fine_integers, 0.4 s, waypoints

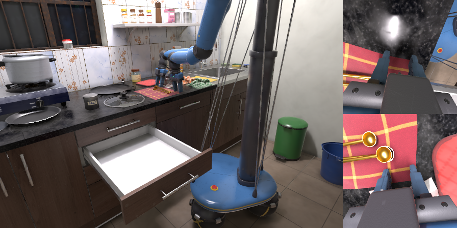R 546 -264 817, 17 24 -96, 83 -56 1, 40. L 370 -152 815, -8 -13 -99, -83 55 0, 41. Base. Camera 61 1174 1182, 25 -90 -37, -97 -25 -4
54578,-26392,81687,-26263,-14044,-4008,4030,37012,-15201,81506,14205,-26493,1104,4090,0,0,0

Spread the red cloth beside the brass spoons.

54583,-26293,81433,-26263,-14044,-4012,4030,36980,-15225,81218,14201,-26495,1098,4089,-7,0,4
